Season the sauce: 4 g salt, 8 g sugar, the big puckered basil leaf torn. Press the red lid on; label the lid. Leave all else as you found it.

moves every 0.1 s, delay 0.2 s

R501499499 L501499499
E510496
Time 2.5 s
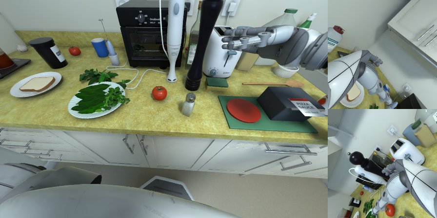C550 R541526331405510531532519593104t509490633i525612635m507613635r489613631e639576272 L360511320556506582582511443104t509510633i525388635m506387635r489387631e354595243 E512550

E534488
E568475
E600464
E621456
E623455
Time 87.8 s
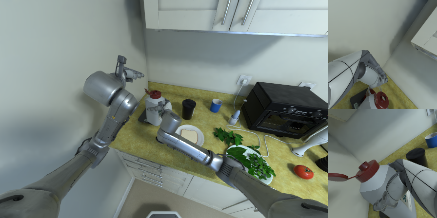C541 R483608385424533556562513577096t510497633i527610633m507609636r490609632e570630295 L470556373563540567570508429000t517459634i519447635m507453573r489455565e420617309 E500541

R479496506489494512500t490533500e487494510 Lt501496498i501501499
R478499508489494512500t490533500e486494510
R477500509488494512500t490533500e484493510
R477500510488494512500t491533500e484492510 Lm500500499r500500499
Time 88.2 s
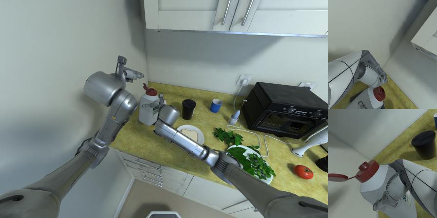C541 R474608388414527543551535578096t510497633i527610633m507609636r490609632e564628299 L470556373563540567570508429000t517460634i519447635m507453575r489455567e420617309 E500541

R476501510488495513500t491533500e484492510
R477501510488495513500t491533500e485492510
R478500509488495513500t491533501e485492510
R483500508487496512500t491533501e488492509 Li500499500
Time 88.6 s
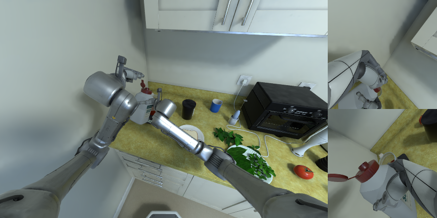C541 R463609392407517532536556575096t510497633i528611633m508609636r490610632e558626302 L470556373563540567570508429000t517460634i519448635m507453574r489455566e420617309 E500541

R488499508487497512500t491533501e490492508
R495498507486498512500t491534501e494492506 Lt501496499
R500498506486499512500t491534501i497483504e497493506
R503496505485500512500t491533501
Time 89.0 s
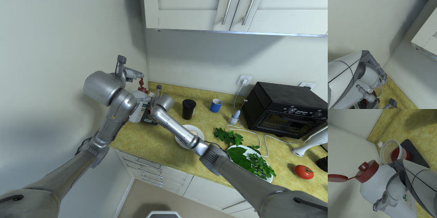C541 R457609395404508526524571567097t510497634i528611633m508609636r490610632e554623304 L470556373563539567570508429000t517460634i520447635m507453574r489455566e421617309 E500541

R505497505485500512500t491533501
R506496505485500512500t491533501i496480504 Li500498500
R506497505485500511500t491533501
R506496504486500510500t492533501
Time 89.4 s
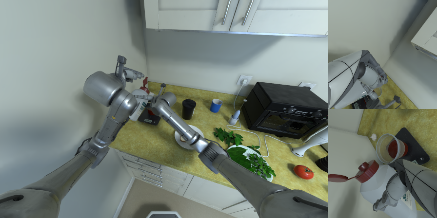C541 R458608398403495525508587549098t510497634i528613633m508610636r490611632e553622306 L470556373563539567570508429000t517460634i520447635m507453574r489455566e420617309 E500541

R505496503488500509500t492533501 Lm500500499
R504496501492500507500t492533501
R502497500t492533501 Lt501496498
R501497499497500502500t492533501
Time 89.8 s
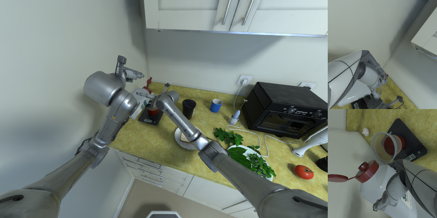C541 R460607400404488526498593535098t510496634i528612633m508610636r490610632e553621306 L470556373563539567570508429000t517460634i520447635m507453573r489455566e420617309 E500541

Rt492533501i496481504
R501497498t492533501 Lt501497499
Rt492533501
Rt492533501 Li500498500
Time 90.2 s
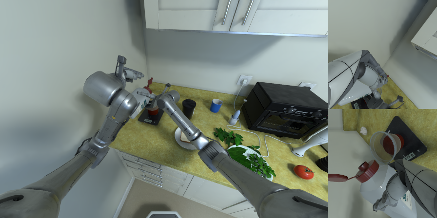C541 R460608401404487526497594534098t510496634i527612633m508610636r490610632e553621307 L470556373563539567570508429000t517460633i520447635m507453573r489455566e420617309 E500541

R502496497498500502500t492533501 L502498497
Rt492533501
Rt492533501i496480504
Rt492533501
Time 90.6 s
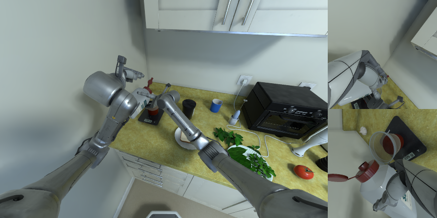C541 R460607400404487526496594533098t510496634i527612633m508610636r490610632e553621306 L470556373563539567570508429000t517460633i520447635m507453573r489455566e421617309 E500541

Rt492533501 L501499498
R501497499498500502500t493533501i496481504
R501496499494500505500t493533501
R502495500490500508500t493533501
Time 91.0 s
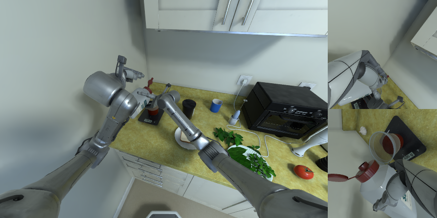C541 R460607400405486526495594533098t510496634i527612633m508610636r490610632e553621306 L470556373563539567570508429000t517460633i520447635m507453573r489455566e421617309 E500541

R502494499487500510500t493533501
R502493499487500510500t493533501e499496504
R501495499491500507500t493533501e500496504
R501496499t493533501
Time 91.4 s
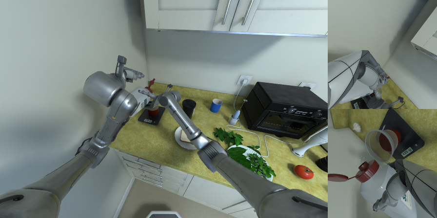C541 R461606401406480529486597520098t510496634i527612633m508610636r490610632e552621307 L470556373563540567570508429000t517460633i520447635m507453573r489455566e421617309 E500541

Rt493533501i496480504 Li500497500
Rt493533501
Rt493533501
Rt493533501
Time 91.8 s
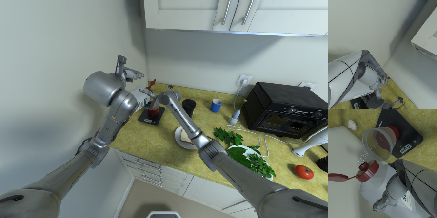C541 R461606401407478530482597516098t510496634i527612633m508610636r490610632e552620307 L470556373563539567570508429000t517460633i520447635m507453573r489455566e421617309 E500541

Rt493533501
R501497498500500500500t493533501
R500498498504500497500t493533501
R500500497509500494500t493533501
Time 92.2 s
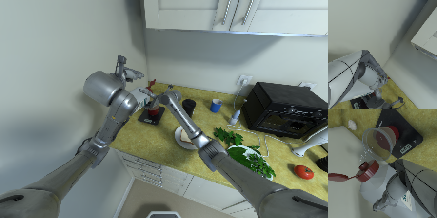C541 R461606401407478530483597516098t510496634i527612633m508610636r490610632e552620307 L470556373563539567570508429000t517460633i520447635m507453573r489455566e421617309 E500541

R499500497511500492500t493533501
R499500496511500492500t493533501
R500498497507500495500t493533501
Rt493533501
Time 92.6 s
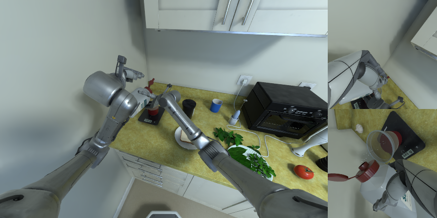C541 R460607401405485527494595531098t510496634i527612633m508610636r490610632e553621307 L470556373563539567570508429000t517460633i520447635m507453573r489455566e421617309 E500541

Rt493533501
R500497498t493533501
Rt493533501
Rt493533501
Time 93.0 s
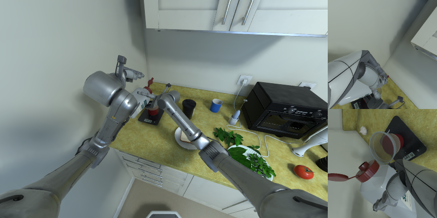C541 R460607400405486526496594533098t510496634i527612633m507610636r490610632e554621307 L470556373563540567570508429000t517460633i520447635m507453573r489455566e420617309 E500541

Rt493533501
R500497498t493533501
Rt493533501
Rt493533501
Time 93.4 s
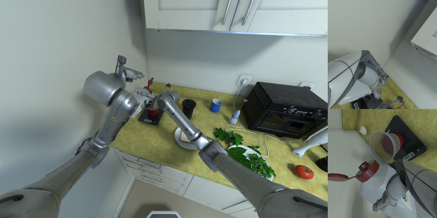C541 R460607400405486526495594533098t510496634i527612633m507610636r490610632e553621307 L470556373563539567570508429000t517460633i520447635m507453573r489455566e421617309 E500541

Rt493533501
Rt493533501
Rt493533501
Rt493533501
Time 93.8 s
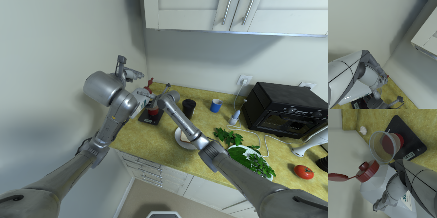C541 R460607400405486526495594533098t510496634i527612633m507610636r490610632e553621307 L470556373563539567570508429000t517460633i520447635m507453573r489455566e421617309 E500541

Rt493533501
Rt493533501
Rt493533501
Rt493533501
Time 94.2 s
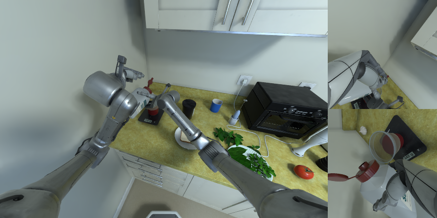C541 R460607400405486526495594533098t510496634i527612633m507610636r490610632e553621307 L470556373563539567570508429000t517460633i520447635m507453573r489455566e421617309 E500541

Rt493533501
Rt493533501
Rt493533501i497479504
Rt493533501
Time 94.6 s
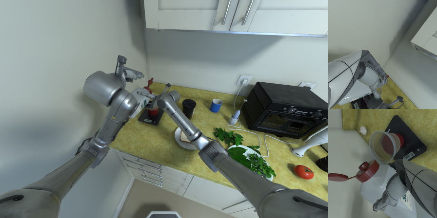C541 R460607400405486526495594533098t510496634i527612633m507610636r490610632e553621307 L470556373563539567570508429000t517460633i520447635m507453573r489455566e421617309 E500541

Rt493533501
Rt493533501 Li500498500
Rt493533501
R501497499498500501500t493533501
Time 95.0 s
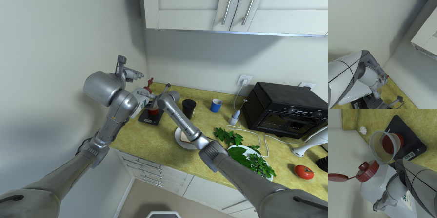C541 R460607400405486526495594533098t510496634i527612633m507610636r490610632e553621307 L470556373563539567570508429000t517460633i520447635m507453573r489455566e421617309 E500541

R501496499494500504500t493533501
R502494500490500508500t493533501
R502493500488500511500t493533501
R502494499488500510500t493533501
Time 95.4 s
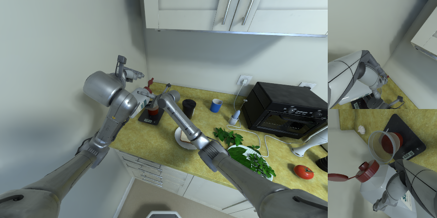C541 R460607401405483527491596527098t510496634i527612633m507610636r490610632e553621307 L470556373563539567570508429000t517460633i520447635m507453573r489455566e421617309 E500541

R501495498491500507500t493533501
R501496498496500503500t493533501
Rt493533501
Rt493533501
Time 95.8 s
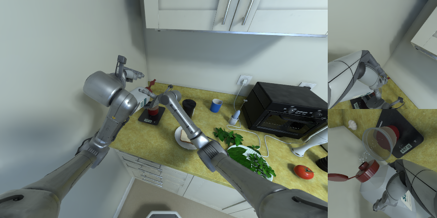C541 R461605401407478530482597516098t510496634i527612633m508610636r490610632e552621307 L470556373563539567570508429000t517460633i520447635m507453573r489455566e421617309 E500541

Rt493533501
Rt493533501
Rt493533501
Rt493533501
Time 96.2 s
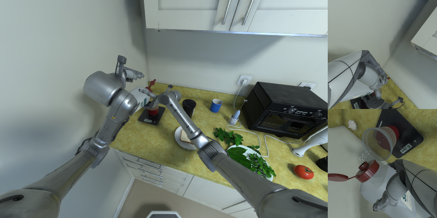C541 R461605401407478530482597516098t510496634i527612633m508610636r490610632e552621307 L470556373563539567570508429000t517460633i520447635m507453573r489455566e421617309 E500541

Rt493533501
Rt493533501i496479504
Rt494533501
Rt494533501
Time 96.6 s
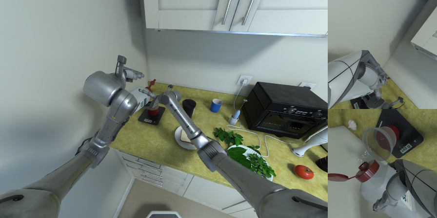C541 R461605401407478530482597516098t510496634i527612633m508610636r490610632e552621307 L470556373563539567570508429000t517460633i520447635m507453573r489455566e421617309 E500541

Rt494533501
Rt494533501
R500499498504500497500t494533501
R500500498509500493500t494533501
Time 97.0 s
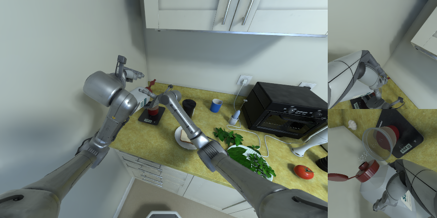C541 R461605401407478530482597516098t510497634i527612633m508610636r490610632e552621307 L470556373563539567570508429000t517460633i520447635m507453573r489455566e421617309 E500541

R500500497511500491500t494533501
R500499496511500492500t494533501
R500498497507500495500t494533501
Rt494533501
